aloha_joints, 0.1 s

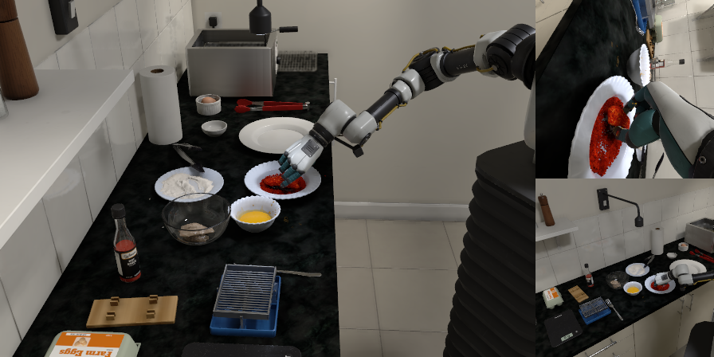R joints -25 66 108 31 -26 -14, 435 -491 38, 39 -46 -80, 77 63 1, 12, tips 15 27 124, 15 64 125, 7 44 66, -10 42 59, -22 41 54. Torso joints 428. Base. Camera 1047 696 818, -37 -78 -50, -90 44 -3
[-0.433, 1.152, 1.886, 0.538, -0.462, -0.246, 0.12, 0.015, 0.027, 0.124, 0.015, 0.064, 0.125, 0.007, 0.044, 0.066, -0.010, 0.042, 0.059, -0.022, 0.041, 0.054, 0.428, 0.000, 0.000, 0.000]

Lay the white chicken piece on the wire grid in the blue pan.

[-0.419, 1.088, 1.911, 0.271, -0.518, -0.108, 0.00, 0.016, 0.032, 0.123, 0.016, 0.060, 0.124, 0.007, 0.044, 0.066, -0.010, 0.041, 0.059, -0.021, 0.040, 0.054, 0.428, 0.000, 0.000, 0.000]
